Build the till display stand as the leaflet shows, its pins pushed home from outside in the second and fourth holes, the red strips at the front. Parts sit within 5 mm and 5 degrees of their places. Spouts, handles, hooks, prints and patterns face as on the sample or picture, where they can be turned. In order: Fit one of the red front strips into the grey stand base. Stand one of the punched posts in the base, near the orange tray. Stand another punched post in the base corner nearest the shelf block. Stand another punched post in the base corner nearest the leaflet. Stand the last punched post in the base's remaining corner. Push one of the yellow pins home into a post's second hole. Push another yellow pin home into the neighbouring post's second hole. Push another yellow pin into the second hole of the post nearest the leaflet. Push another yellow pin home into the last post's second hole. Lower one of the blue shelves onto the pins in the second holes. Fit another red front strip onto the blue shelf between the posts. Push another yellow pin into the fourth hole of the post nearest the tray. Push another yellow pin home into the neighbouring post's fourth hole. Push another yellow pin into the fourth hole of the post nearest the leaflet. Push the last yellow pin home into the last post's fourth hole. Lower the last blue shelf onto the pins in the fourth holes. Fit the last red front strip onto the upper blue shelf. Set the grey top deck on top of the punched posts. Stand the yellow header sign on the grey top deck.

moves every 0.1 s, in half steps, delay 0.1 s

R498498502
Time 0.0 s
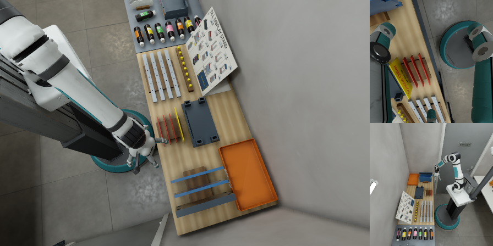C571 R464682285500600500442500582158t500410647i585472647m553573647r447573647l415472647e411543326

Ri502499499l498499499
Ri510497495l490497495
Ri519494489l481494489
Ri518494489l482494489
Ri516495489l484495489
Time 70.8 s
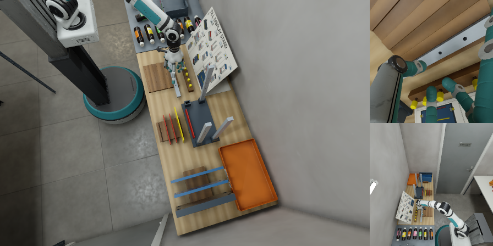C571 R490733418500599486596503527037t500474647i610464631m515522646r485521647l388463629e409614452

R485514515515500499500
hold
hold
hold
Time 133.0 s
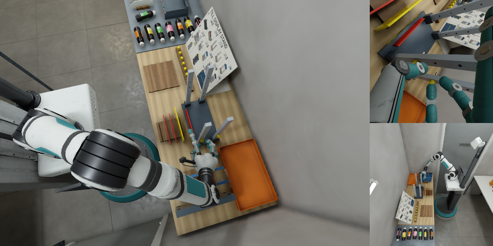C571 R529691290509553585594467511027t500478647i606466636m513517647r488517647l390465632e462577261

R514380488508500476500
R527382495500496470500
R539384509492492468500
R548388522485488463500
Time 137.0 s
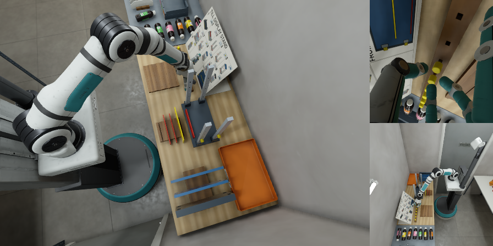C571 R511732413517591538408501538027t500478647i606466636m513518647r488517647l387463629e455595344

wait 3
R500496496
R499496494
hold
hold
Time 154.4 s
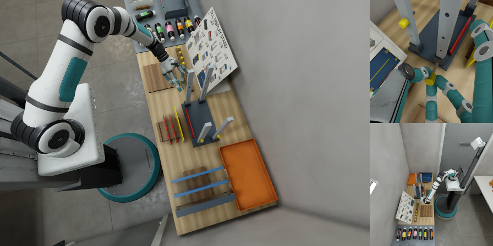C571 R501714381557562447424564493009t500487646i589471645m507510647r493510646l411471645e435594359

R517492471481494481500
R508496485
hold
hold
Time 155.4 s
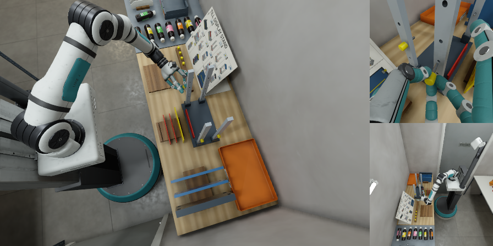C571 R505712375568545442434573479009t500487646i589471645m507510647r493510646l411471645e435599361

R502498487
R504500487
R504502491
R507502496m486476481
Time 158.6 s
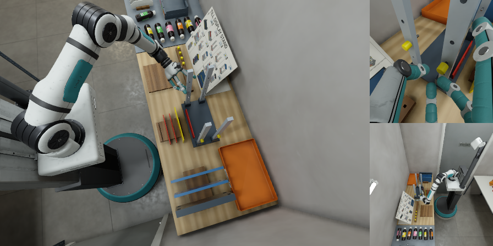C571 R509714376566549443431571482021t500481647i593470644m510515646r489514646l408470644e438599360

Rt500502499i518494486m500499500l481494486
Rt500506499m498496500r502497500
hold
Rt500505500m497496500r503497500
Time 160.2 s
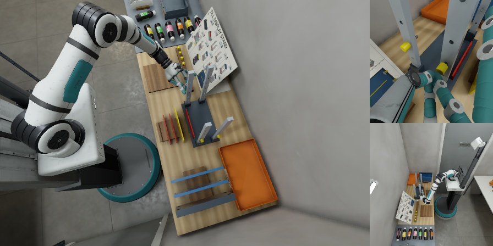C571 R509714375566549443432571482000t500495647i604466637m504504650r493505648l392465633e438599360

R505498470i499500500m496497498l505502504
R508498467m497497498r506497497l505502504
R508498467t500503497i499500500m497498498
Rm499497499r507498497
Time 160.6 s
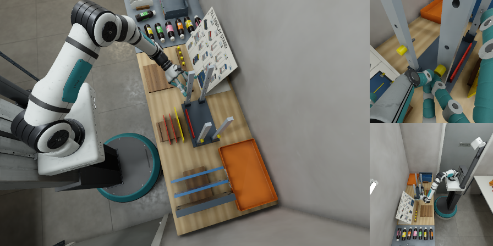C571 R510713372566550444432571482000t500493647i601467638m500504649r489504648l398467638e439597358

R507502478m502498499r508498496l501500500
R501502497t500501498i504499498m505502501r508501497l497499498
R492500515t500496499i508498494m510507502r506504497l491497493
R491498521t500493500i510497492m512509500r504506499l489496492
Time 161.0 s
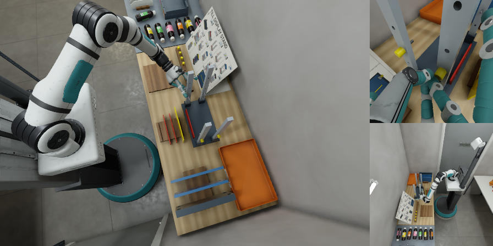C571 R510714371566550443431571483002t500491646i603466637m498504648r486504648l398467638e440597358

R491496518t500494500i508497493m507504497r501505499l491497492
R494496510m508509500
R497498504t500499500m504504499r501502500
Rt500501500i501500499m502503500
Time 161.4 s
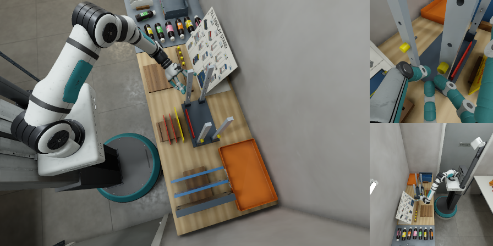C571 R509714374566549443432571482014t500485646i612463630m509511647r489510646l388464630e438599359

Rm500500499
Rm499499500r501500500
R496496497t500497500m501502500r499503500
R489490501502498499500t500493500m503505500r497506500
R479482504t500492500m504506500r496507500
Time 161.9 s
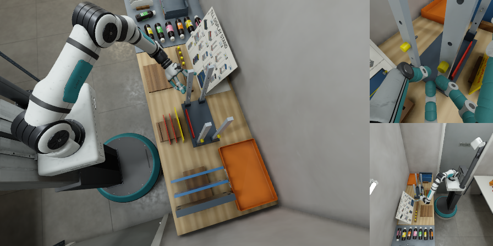C571 R509714375566549443431571482014t500485646i612463629m509512647r490511647l387463629e438599360

R473476500503500501500t500495500r497505500
R472474494
R476470488500500500500
R476472485
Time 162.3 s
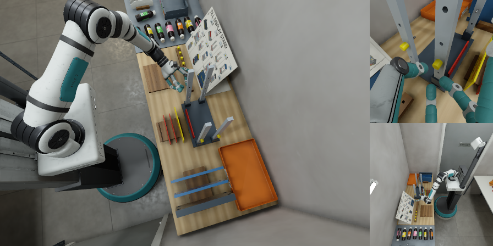C571 R504709375566550444432571483028t500478646i612463629m513517647r487517646l387463629e435594359

R478474484t500500501
R483478484498502501500
R489486488
hold
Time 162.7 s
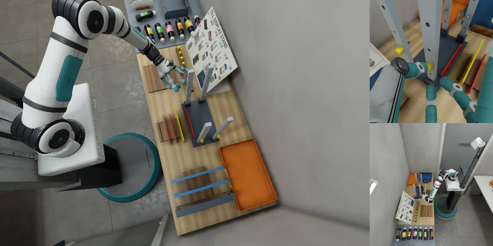C571 R500704372566550444431571483029t500478647i612463629m513518647r487518646l387463629e432588357

hold
hold
B499501500
B496504500
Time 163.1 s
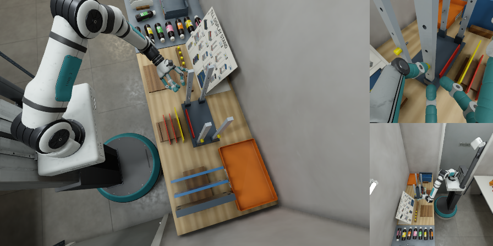C571 R499704372565550443431570483029t500478647i612463629m513518647r487518646l387463629e432587357

B492509500
B488514500
B484519499
B479523499
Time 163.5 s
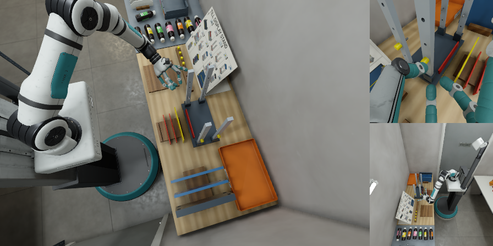C571 R495704375565550443431570483029t500478647i612463629m513518647r487518646l387463629e428587360

B476526499
B473529500
B471532500
B469535499
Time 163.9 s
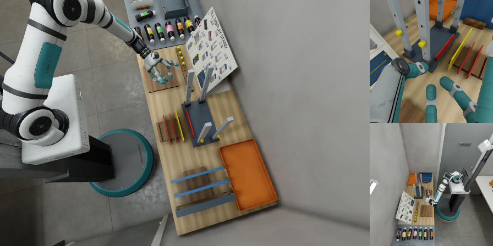C571 R481704383565550443431570483029t500478647i612463629m513518647r487518646l387463629e416587367

B467537499
B466538499
B465538499
B465539499
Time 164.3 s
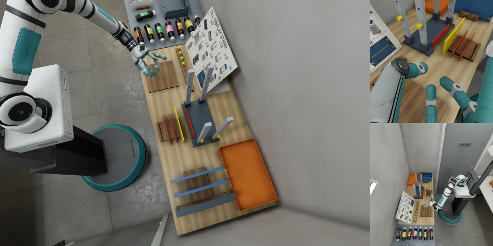C571 R463704395565550443431570483029t500478647i612463629m513518647r487518646l387463629e398587378

B465539500
B466538500
B467536499
B469534499
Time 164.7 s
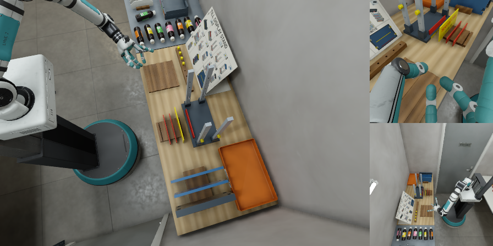C571 R442704408565550443431570483029t500478647i612463629m513518647r487518646l387463629e375587393

B472531499
B475528499
B478525500
B481521500
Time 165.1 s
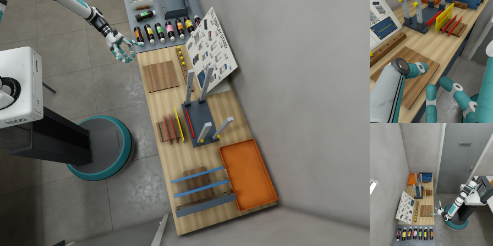C571 R428704416565550443431570483029t500478647i612463629m513518647r487518646l387463629e361587402

B485517500
B489512499
B493507500
hold
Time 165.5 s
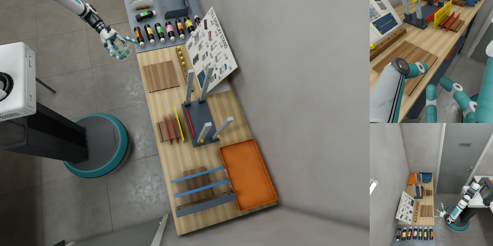C571 R422704420565550443431571483029t500478647i612463629m513518647r487518646l387463629e355587406

hold
hold
hold
hold
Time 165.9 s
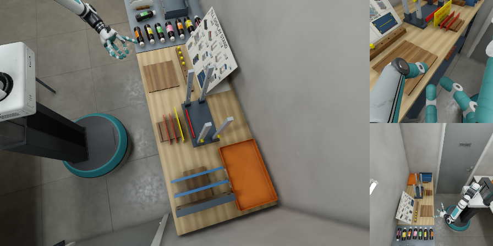C571 R422704420565550443431570483029t500478647i612463629m513518647r487518646l387463629e354587406

hold
hold
hold
R504482478510506497500
R511462453520512494500
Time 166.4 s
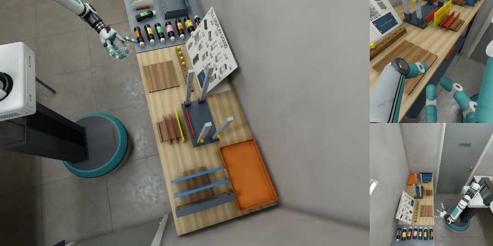C571 R421704420565550443431570483029t500478647i612463629m513518647r487518646l387463629e354587406

R518440427529518491500
R522428409536522487500
R522422402540524486500
R522422402541524487500
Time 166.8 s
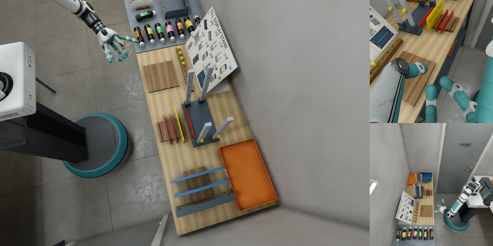C571 R425693407562557446435576507029t500478647i612463629m513518647r487518646l387463629e355572393

R522422400540524486500
R522422400540524486500
R519422399540522486500
R519424399539520484500
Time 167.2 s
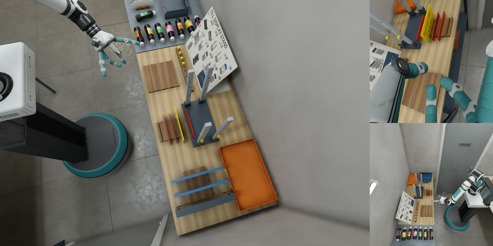C571 R430677386559566455448575541029t500478647i612463629m513518647r487518646l387463629e349554370

R518426398538520482500
R517426396540520481500
R517428396540518481500
R516430394540518481500
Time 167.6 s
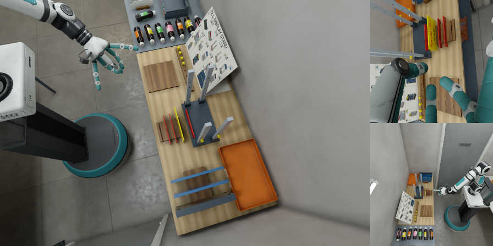C571 R435659362563571469467561572029t500478647i612463629m513518647r487518646l387463629e330542344

R517432391539518479500
R516436390536516478500
R516444390534514479500
R518450386534512482500
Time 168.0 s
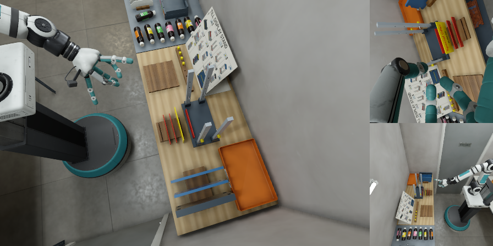C571 R439646342570569480483544588029t500478647i612463629m513518647r487518646l387463629e316541337

R523464381530510484500
R528478378526508486500
R533488378520506491500
R537492378518504495500
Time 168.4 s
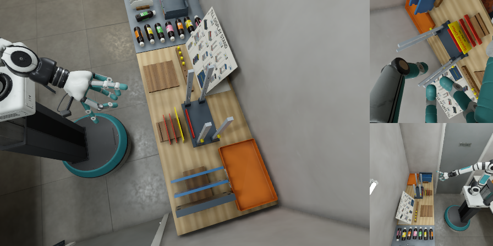C571 R444639317576564490493523597029t500478647i612463629m513518647r487518646l387463629e314541338

R541498381514500497500
R544508383512498498500
R545530392511498499500
R544554404510496502500
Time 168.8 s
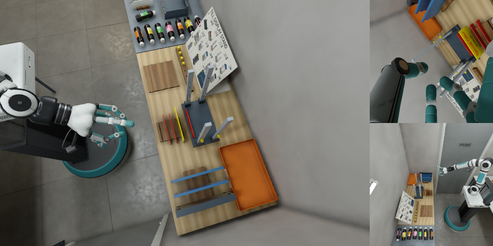C571 R453639291578563498494511599029t500478647i612463629m513518647r487518646l387463629e329542331

R542578421509496504500
R536594436508496507500
R532604449506496506500
R528608455506496506500
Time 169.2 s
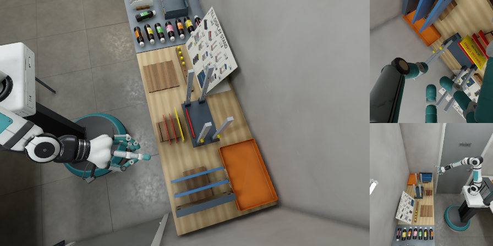C571 R463658272575566506490502599029t500478647i612463629m513518647r487518646l387463629e353553311

R528610460504496507500
R529612462504498507500
R530612466503500505500
R532610467500500504500
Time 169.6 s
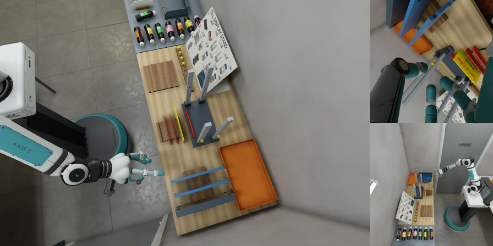C571 R469680264572569510487499599029t500478647i612463629m513518647r487518646l387463629e365565301

R534608466
R538608464499502503500
R542602464498504501500
R543590466496506500500
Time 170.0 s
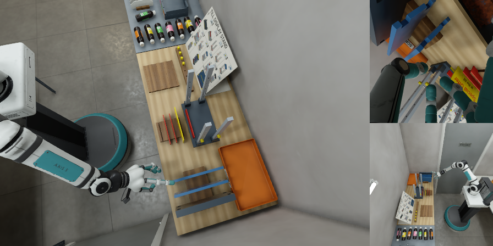C571 R477704256569571511487497599029t500478647i612463629m513518647r487518646l387463629e378585291

R537566471495506498500
R529542478496504497500
R514518488
hold
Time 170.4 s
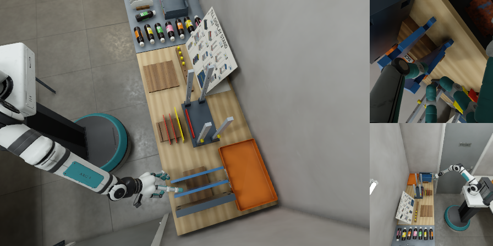C571 R485721249570571508490499599029t500478647i612463629m513518647r487518646l387463629e385603287

R498494501
hold
hold
hold
R499496503
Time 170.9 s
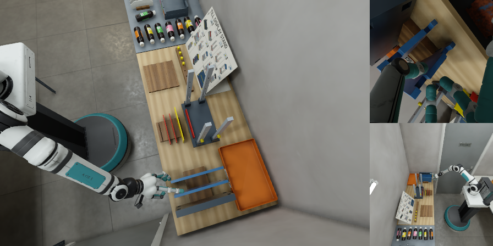C571 R485721249570571507490500600029t500478647i612463629m513518647r487518646l387463629e385603287

R498496505
hold
hold
hold
R504504503
